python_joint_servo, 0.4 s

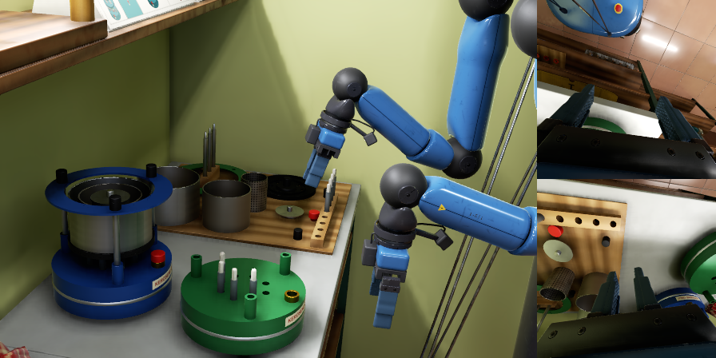R joints -13 -6 133 -1 -110 3, 413 -143 182, 30 5 -95, -16 99 0, 26. L joints 6 -25 135 0 -106 -6, 281 235 100, 6 0 -100, 0 100 0, 94. Torso joints 731. Base. Camera 429 1271 719, 5 -93 -36, -100 -8 5
right.servo_j([-0.224, -0.102, 2.329, -0.017, -1.922, 0.059])
right.gripper.move(0.026)
left.servo_j([0.101, -0.444, 2.357, 0.005, -1.855, -0.103])
left.gripper.move(0.094)
torso.move(0.731)
base.move(0.000, 0.000, 0.000)

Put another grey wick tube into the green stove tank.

right.servo_j([0.123, -0.185, 2.362, 0.047, -1.921, -0.137])
left.servo_j([0.100, -0.443, 2.357, 0.004, -1.855, -0.102])
